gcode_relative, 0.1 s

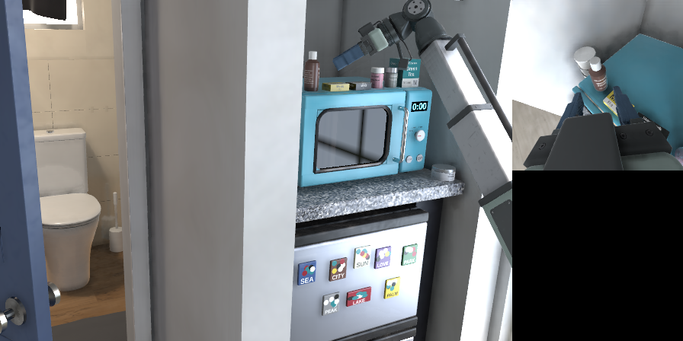R 725 131 1490, 49 67 -55, 80 -59 0, 57. Camera -403 955 1592, 85 -45 -27, -46 -89 2

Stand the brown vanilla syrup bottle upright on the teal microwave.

G91 G1 X3.5 Y3.8 Z-3.0
